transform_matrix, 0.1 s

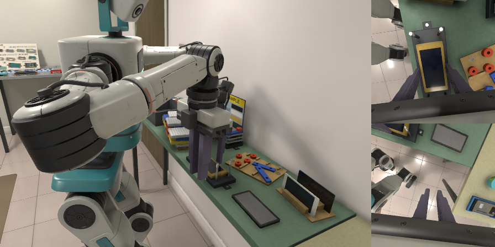R 299 -336 176, 0 0 -100, 50 -87 0, 20. L 385 -66 37, -1 4 -100, 93 37 1, 67. Base. Camera 215 -836 500, 9 92 -37, 100 -9 2
right matrix: 0.865 0.501 -0.001 0.299 0.501 -0.865 0.001 -0.336 -0.001 -0.002 -1.000 0.176; gripper: 0.020
left matrix: -0.367 0.930 -0.011 0.385 0.929 0.367 0.044 -0.066 0.045 0.006 -0.999 0.037; gripper: 0.067
base: 0.000 0.000 0.000

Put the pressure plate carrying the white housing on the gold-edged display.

left matrix: -0.367 0.930 -0.013 0.385 0.929 0.368 0.045 -0.066 0.047 0.005 -0.999 0.047; gripper: 0.079
